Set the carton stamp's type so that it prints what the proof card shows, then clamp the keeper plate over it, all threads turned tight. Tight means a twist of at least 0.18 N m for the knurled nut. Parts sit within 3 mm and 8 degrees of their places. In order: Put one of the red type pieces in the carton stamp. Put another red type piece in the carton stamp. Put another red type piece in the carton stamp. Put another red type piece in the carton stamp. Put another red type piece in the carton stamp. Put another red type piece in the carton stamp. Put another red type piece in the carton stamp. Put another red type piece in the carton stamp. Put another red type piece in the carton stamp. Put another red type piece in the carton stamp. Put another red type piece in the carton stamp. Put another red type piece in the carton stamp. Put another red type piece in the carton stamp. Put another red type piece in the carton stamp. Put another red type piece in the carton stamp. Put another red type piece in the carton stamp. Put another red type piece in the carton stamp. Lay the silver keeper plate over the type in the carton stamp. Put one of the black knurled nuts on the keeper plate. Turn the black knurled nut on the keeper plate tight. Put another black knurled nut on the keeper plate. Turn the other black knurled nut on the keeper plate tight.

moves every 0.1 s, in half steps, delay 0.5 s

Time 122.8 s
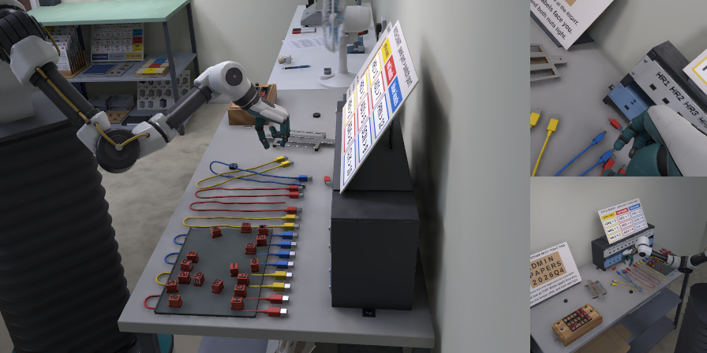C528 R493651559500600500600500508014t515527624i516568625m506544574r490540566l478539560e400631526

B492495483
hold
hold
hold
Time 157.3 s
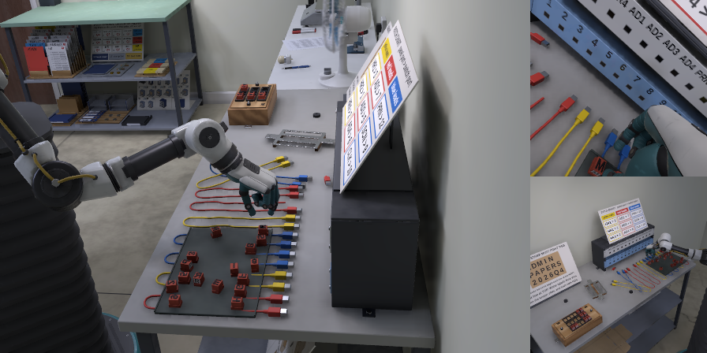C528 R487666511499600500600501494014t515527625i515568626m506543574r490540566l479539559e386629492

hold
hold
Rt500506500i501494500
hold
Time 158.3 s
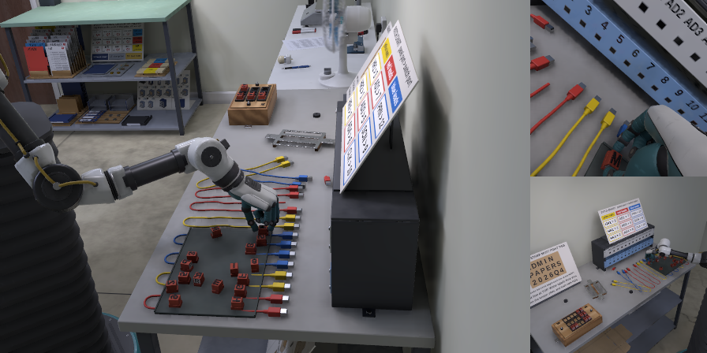C528 R487674511500600500600500494008t515530625i516564626m506544574r490540566l479539559e384632495

R499424507500504500500t500508498m500500497r500500497l501500497
R503392521500512500500m500500497
R511392546500530500500m500500497r500500497
R521420578500554500500t501508498m500500497r500501497l500500498
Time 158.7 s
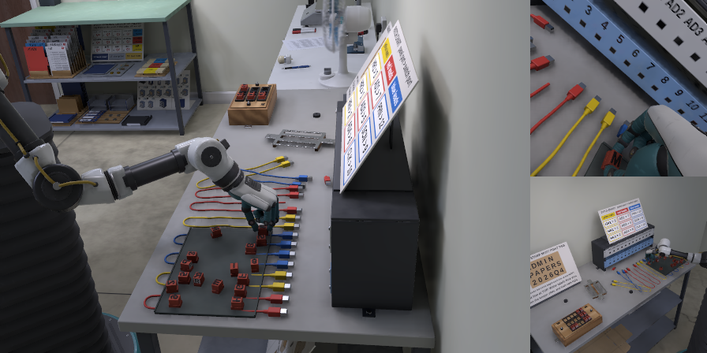C528 R487674511500600500600500494006t515532624i516562625m506544572r490540564l479539557e384632495

R526458606499570502500
R529482621499578502500m500500497r500501497l500501498
R525492610499570502500
R517494579497550500500
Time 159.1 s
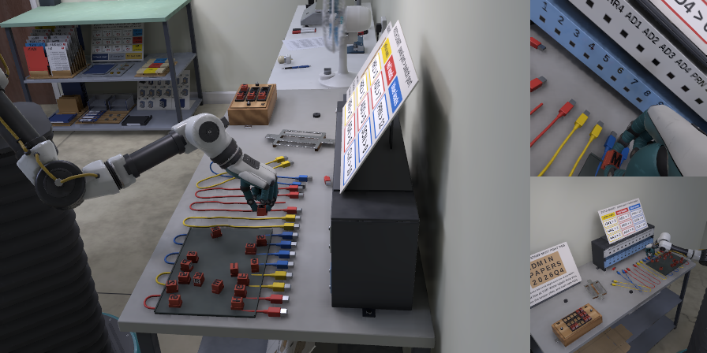C528 R488656515500600500599500484006t515532624i516562625m506544568r490540561l479539554e389630498

R507494545498530499500m500501498r500501499l500501499
R499496517
hold
Rr499501499l500501500
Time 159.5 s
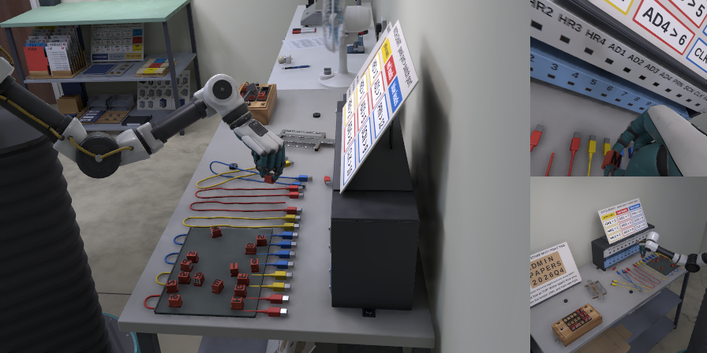C528 R493651534500600501583501444006t515532624i516562625m507544565r490541558l479540552e397628525

hold
hold
hold
B502501503
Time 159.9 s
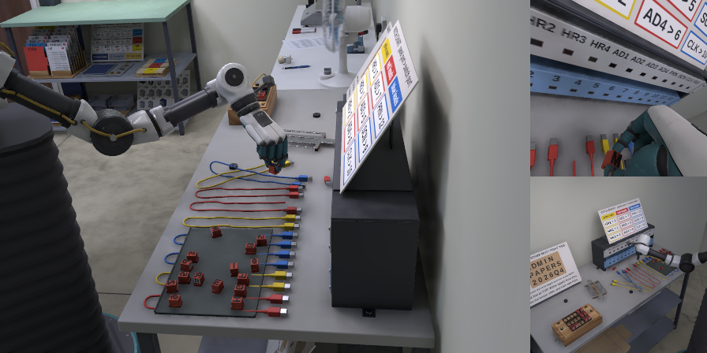C528 R495651541500600500571500429007t515532624i516562625m507545563r490542556l478541551e401622541

B506502512
B512505524
B519508537
B525511548
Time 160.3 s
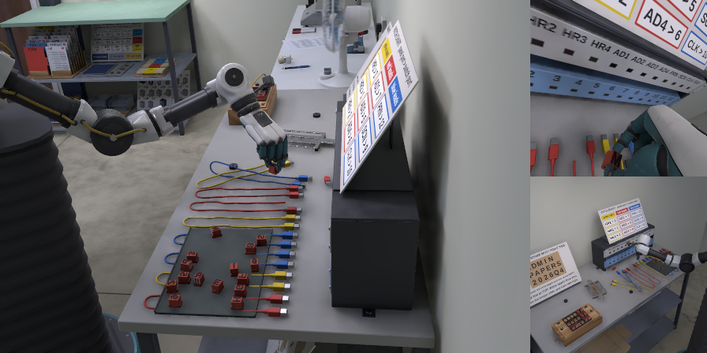C528 R495651542500600500571500429007t515532624i516562625m507545563r489543556l478542551e401622541

B529514558
B533516566
B535517571
B537517574
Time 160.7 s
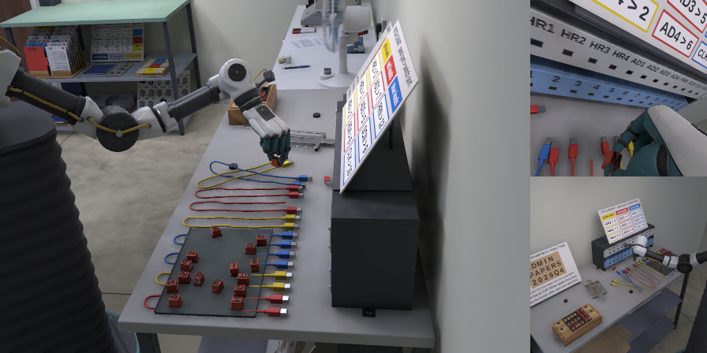C528 R498650553500600501574500433007t515532624i516562625m507545563r489543556l478542551e404622546

R498496499500502500500 B537518575
B537518574
R496494499 B535517570
B532515565
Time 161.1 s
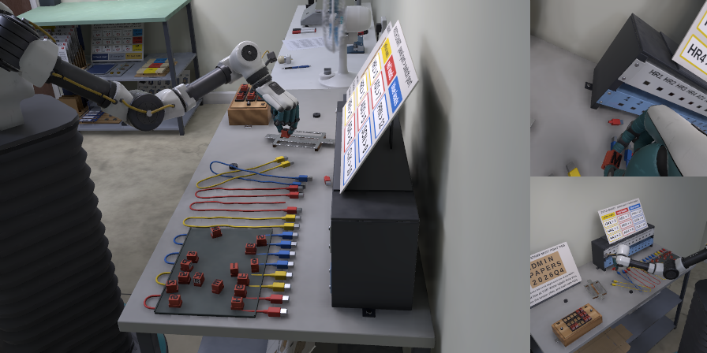C528 R505651601500600500585500448007t515532624i516562625m507545563r489543556l478542551e413622573

B528513556
B523510546
B518508535
B512505523
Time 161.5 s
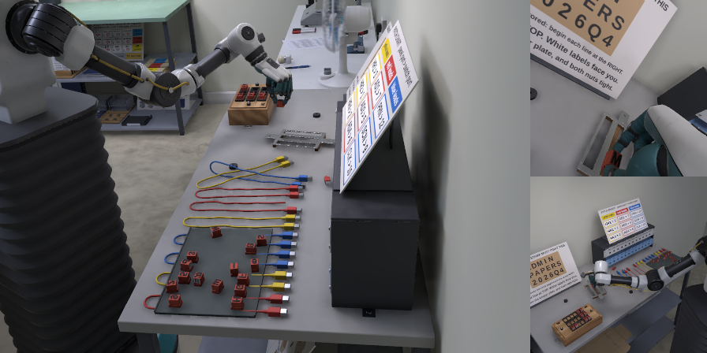C528 R500651664499600500595501470007t515532624i516562625m507545563r489543556l478542551e417621619

hold
hold
hold
hold
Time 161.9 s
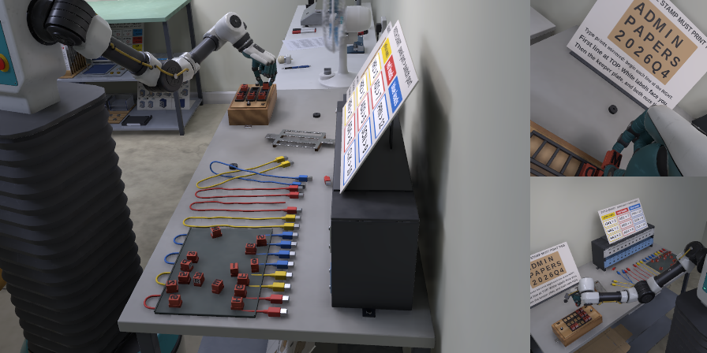C528 R490651697500600500599500483007t515532624i516562625m507545563r489543556l478542551e415622638

hold
hold
hold
hold
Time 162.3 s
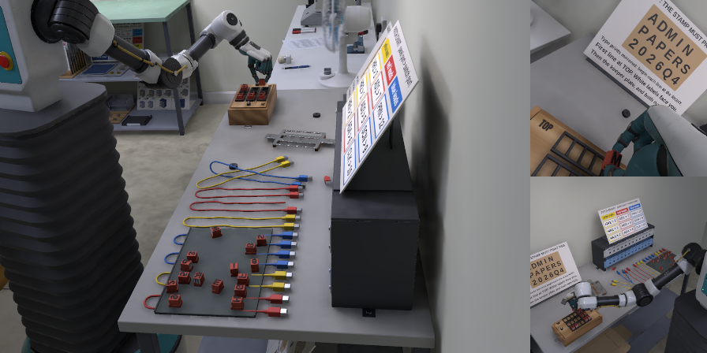C528 R488650702500600500599500486007t515532624i516562625m507545563r489543556l478542551e414622645

hold
R498512496501502498500
R500530497500504497500
R498536499
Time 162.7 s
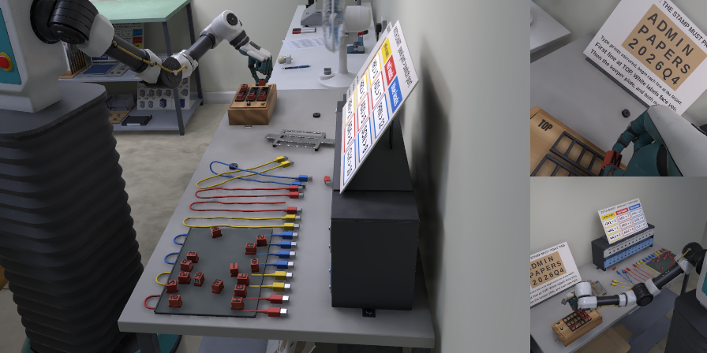C528 R488651703500600500599500486007t515532624i516562625m507545563r489543556l478542551e414621645

R497528500
R496514499
R497504497
hold
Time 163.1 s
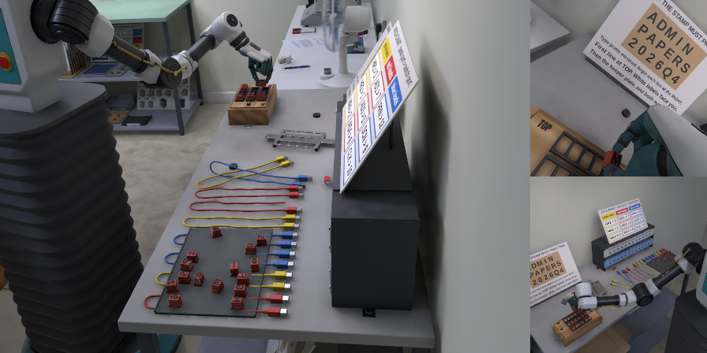C528 R489654703500600500599500485007t515532624i516562625m507545563r489543556l478542551e414622645

hold
R498500499
R498504499
R498506499
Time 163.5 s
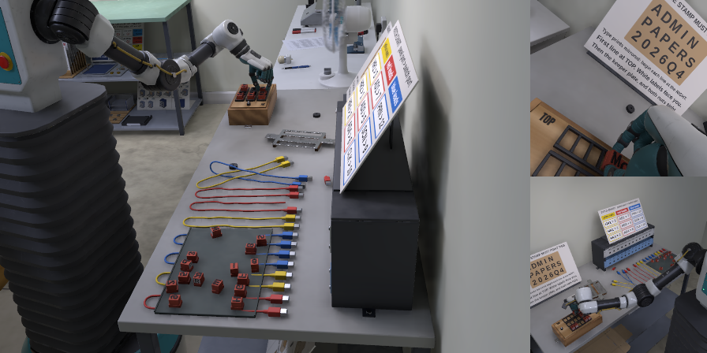C528 R489658703501600500599499484007t515532624i516562625m507545563r489543556l478542551e413623645

R498506499
R497504497
hold
hold
R497496500
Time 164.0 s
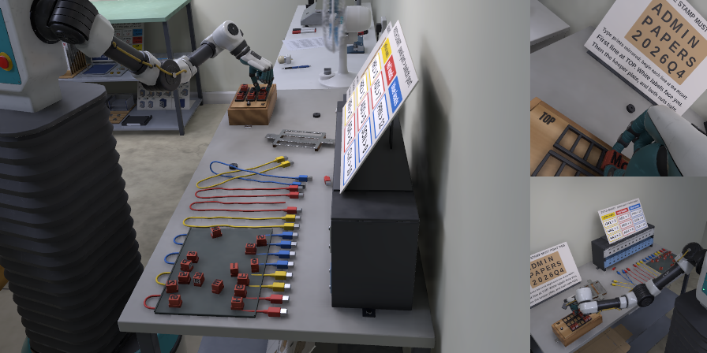C528 R489659703501600500599499484007t515532624i516562625m507545563r489543556l478542551e413623644

hold
hold
Rt501504499i500496499
Rt501500500i500499500
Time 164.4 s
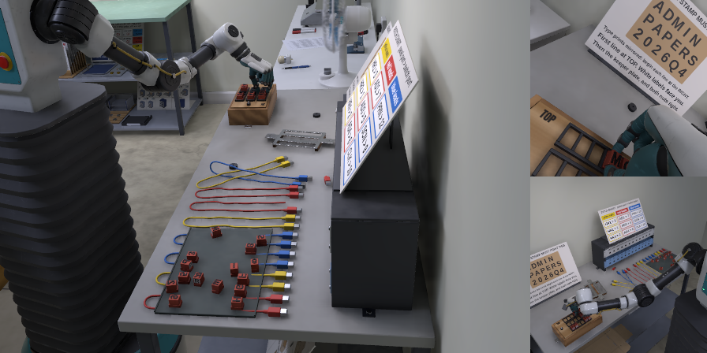C528 R489660703501600500599499484007t515532624i516562625m507545563r489543556l478542551e413623644

Rt500498500i500502500
Rt499496500i500504500
Rt500497500
Rt500498500i500502500m500500501r500500501
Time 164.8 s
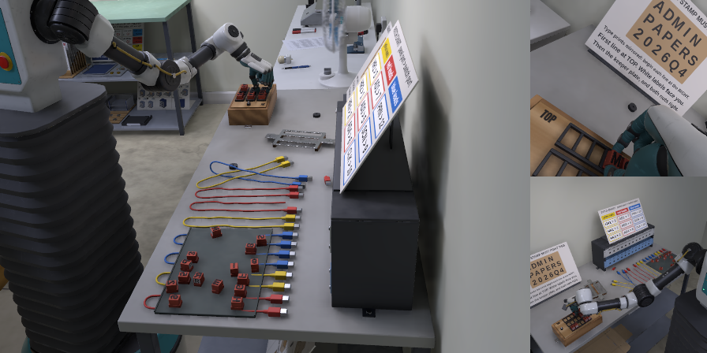C528 R489660703501600500599499484007t515532624i516562625m507545563r489543556l478542551e413623644

Rm500499505r501498503l500500503
Ri500501500m500498507r500498506l501498505
R497480497t500499500m500498505r500499504l500499503
R497450497m500498504l501498504
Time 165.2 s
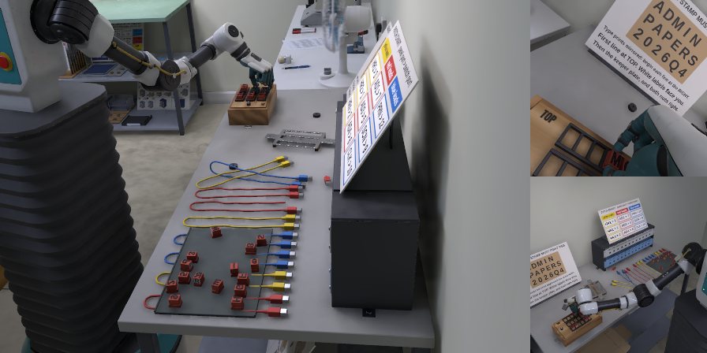C528 R489660703501600500599499484012t515528624i515565625m507545563r489543556l478542551e413623644

R495438493500490500500m500499503r500500502l501499504
R490452484500472500500m500500502l501499503
R483476467499452502500m500501502r500500502l500500502
R479488454500432500500r500500502
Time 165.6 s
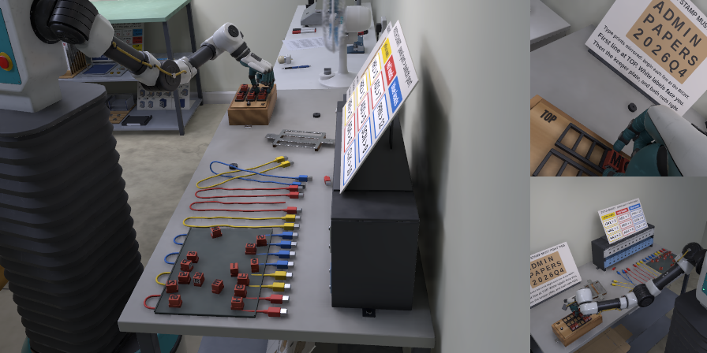C528 R489660703501600500599499484013t515527624i515566625m507544567r490541559l478541554e413623644

R478496445500418500500m500501502r500500502
R475498443500412500500r500500502
R474496444502410501500
R473496446502408501500
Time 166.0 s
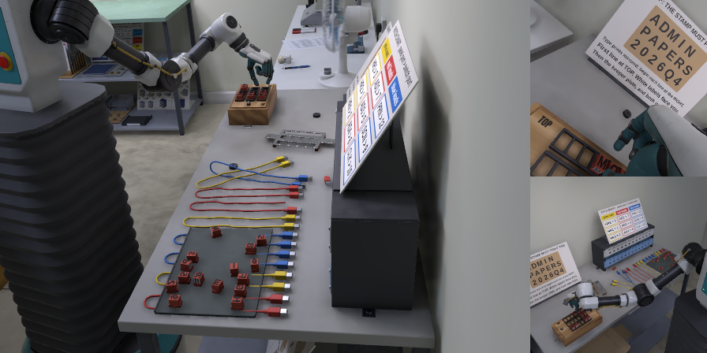C528 R488652702501600500600499493013t515527624i515567625m507542571r490540563l479539558e414624642

R473496446499408502500
R471496444499410502500
R471494444500410503500
R474494444502410504500
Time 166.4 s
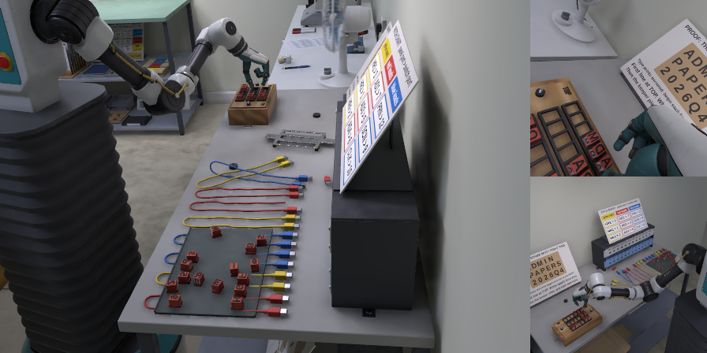C528 R484651691501600500590499544013t515527624i515567625m507543573r490540565l478539559e419634620

R475496445502412504500
R475496445500412503500
R477496447502412501500
R477494447502412501500
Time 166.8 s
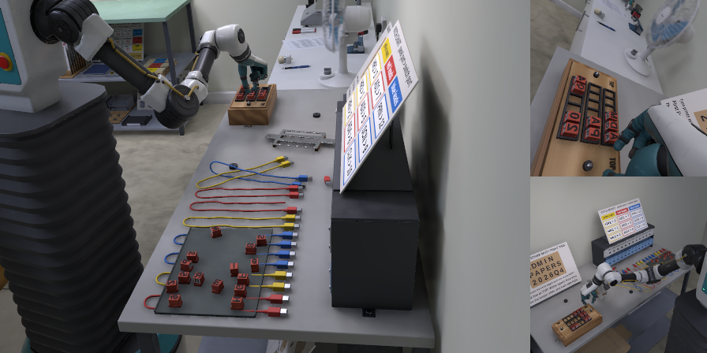C528 R478651679501600499539500592014t515527624i515567625m507543574r490540566l478539559e438622584

R477496447500410503500
R475496445499410502500
R475496445499412502500
R477496447499416502500
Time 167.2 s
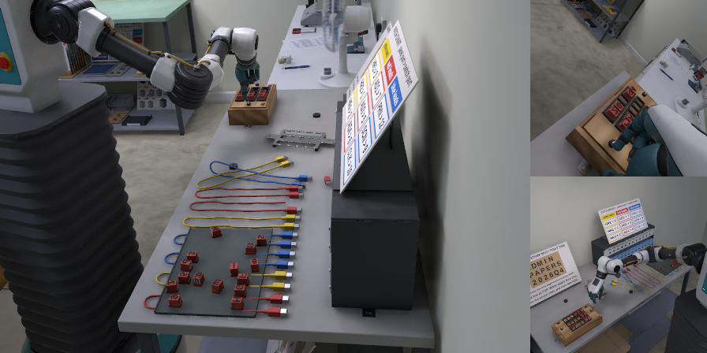C528 R473651669501600499485501599014t515527624i515567625m507543574r490540566l478539559e447605573

R480496455499428502500
R487496468499448502500
R493496481499472502500
R496498492497490500500
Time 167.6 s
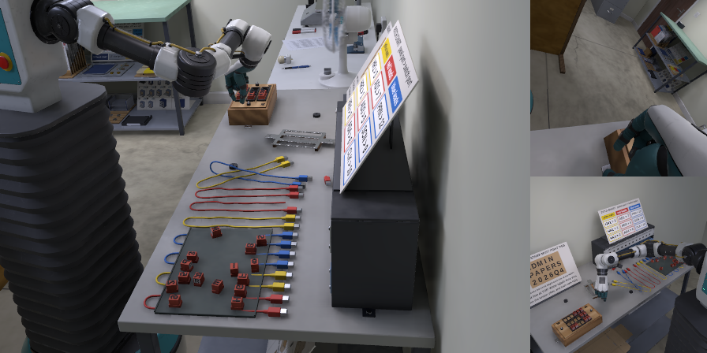C528 R468651658501600500430501571014t515527624i515567625m507543574r490540566l478539559e449600574

hold
hold
R499496502500500500500
hold
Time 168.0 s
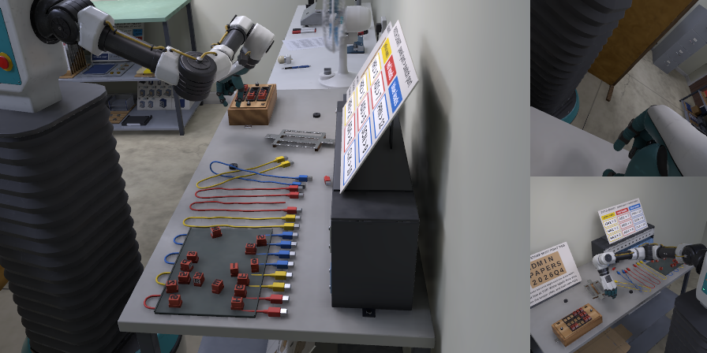C528 R464650649500600501404500528014t515527624i515567625m507543574r490540566l478539559e448604578

hold
B498499500
B494498499
B489497498
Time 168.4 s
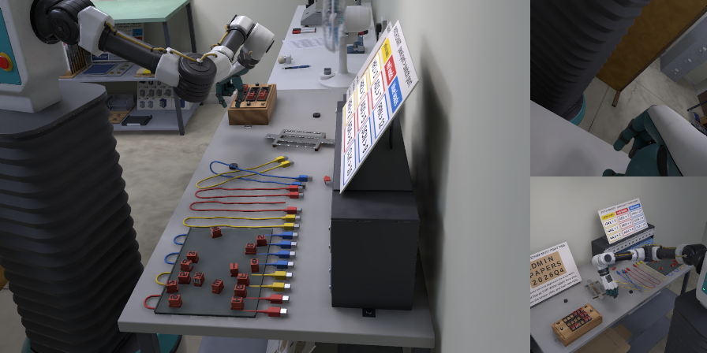C528 R464651648500600500403500524014t515527624i515567625m507543574r490540566l478539559e448605579

R497496495 B484495498
B480493498
B475492497
B471491496
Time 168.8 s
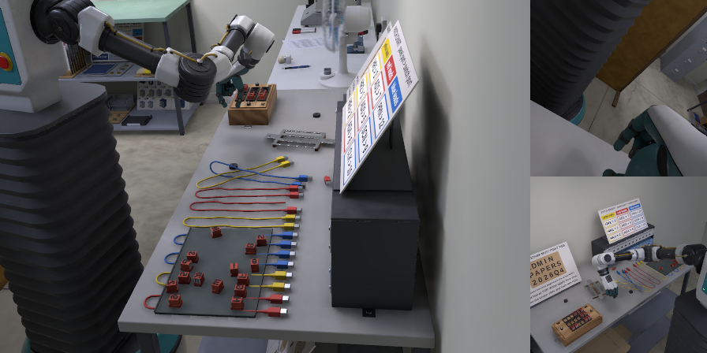C528 R464651648500600500403500523014t515527624i515567625m507543574r490540566l478539559e448605578

B468489495
B464488495
B461487495
B458486494
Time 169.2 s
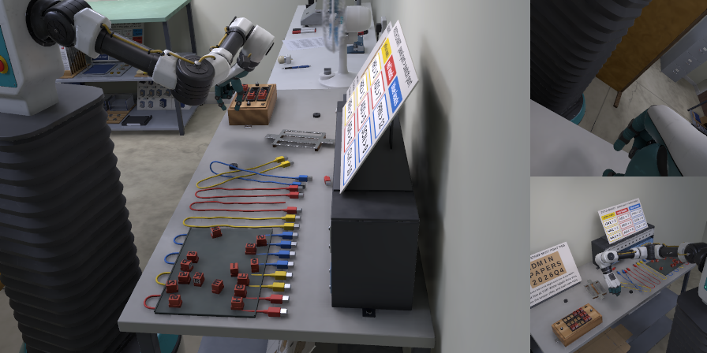C528 R464651639500600500403500524014t515527624i515567625m507543574r490540566l478539559e447604568

B455486493
B451485493
B449483493
B448483493
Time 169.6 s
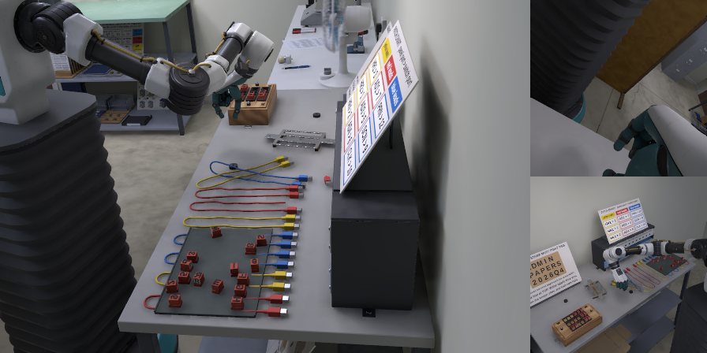C528 R463651624500600500403500525014t515527624i515567625m507543574r490540566l478539559e446605555

B447483493
B446482492
B445482492
B445482493
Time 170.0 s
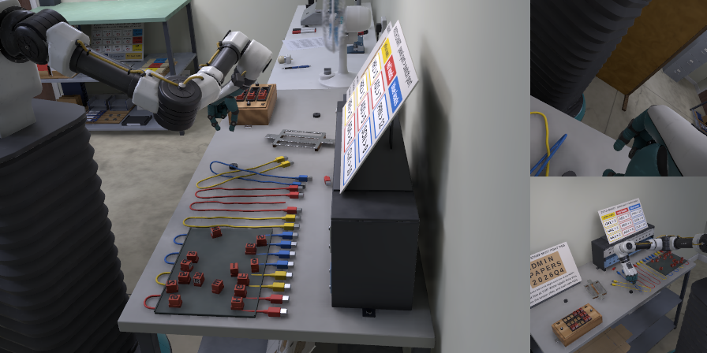C528 R461651601500600500404500527014t515527624i515567625m507543574r490540566l478539559e442605532

B445482493
B445483492
B446483492
B447483493
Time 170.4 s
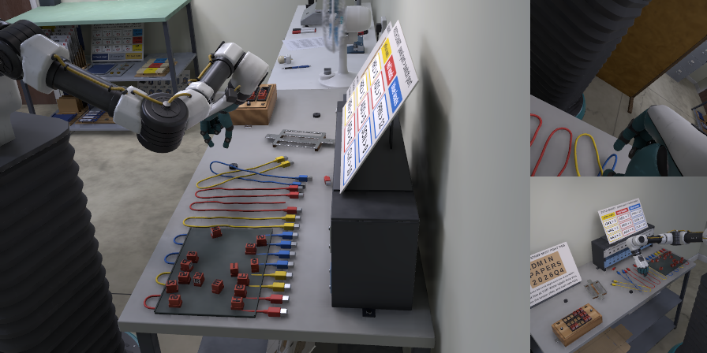C528 R459651574500600500404500529014t515527624i515567625m507543574r490540566l478539559e439605505

B449483493
B452484493
B454485493
B456486494
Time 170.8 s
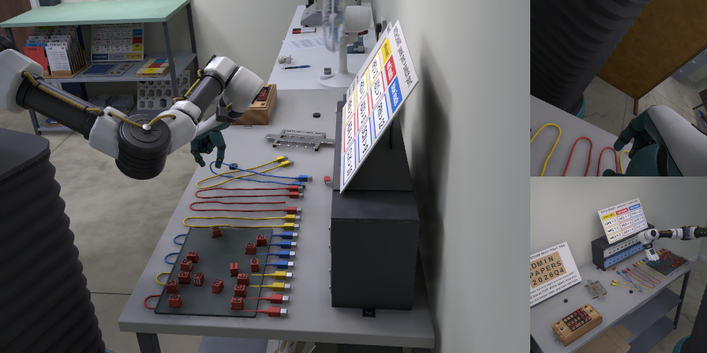C528 R456651546500600500405500532014t515527624i515567625m507543574r490540566l478539559e434605478

B459487495
B463488495
B467489495
B470490496
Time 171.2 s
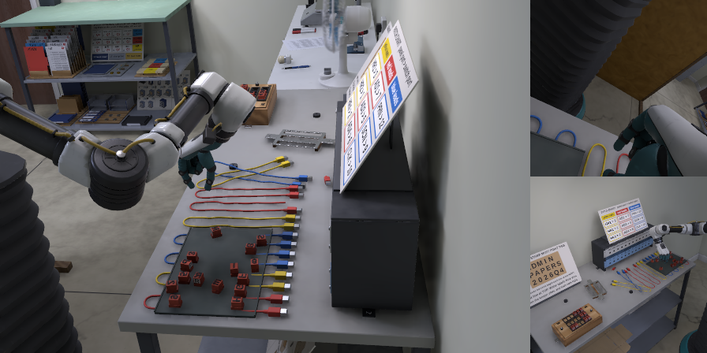C528 R451651516500600500406500534014t515527624i515567625m507543574r490540566l478539559e427605446

B474491497
B478493497
B483495497
B487496498
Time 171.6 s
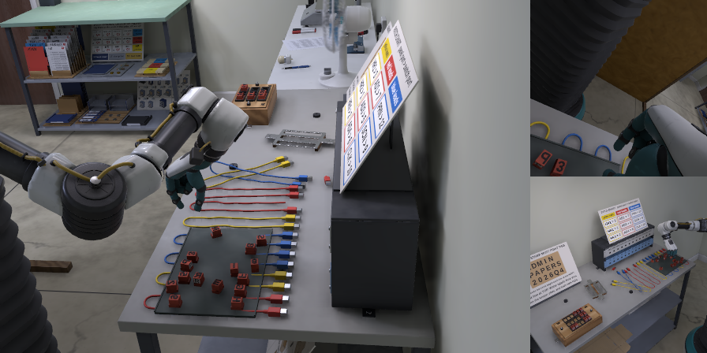C528 R448650496500600500406500535014t515527624i515567625m507543574r490540566l478539559e423605427

B492497499
hold
R500498503
hold
